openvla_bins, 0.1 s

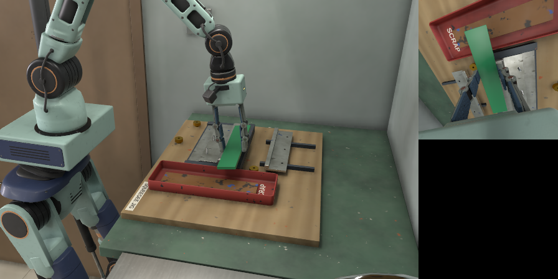R 64 10 1212, 15 89 43, -96 3 28, 47. Base. Camera 644, 0 -90 -44

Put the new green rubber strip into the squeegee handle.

114 121 141 128 130 126 71 128 128 128
